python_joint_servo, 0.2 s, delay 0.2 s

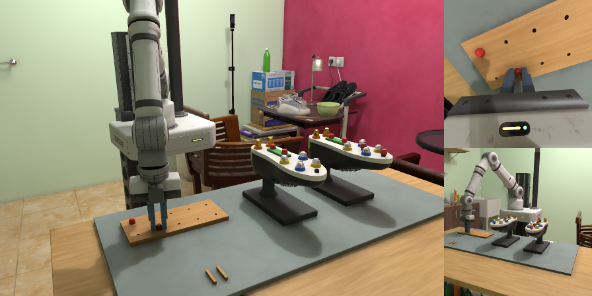R joints 21 45 105 0 30 -2, 549 -188 37, -1 1 -100, 33 94 0, 14. Torso joints 541. Base. Camera 1236 -423 445, -82 49 -30, 52 85 -2
arm.servo_j([0.368, 0.794, 1.836, 0.006, 0.520, -0.036])
arm.gripper.move(0.014)
torso.move(0.541)
base.move(0.000, 0.000, 0.000)

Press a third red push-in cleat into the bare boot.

arm.servo_j([0.341, 0.711, 1.844, 0.005, 0.595, -0.008])
arm.gripper.move(0.000)
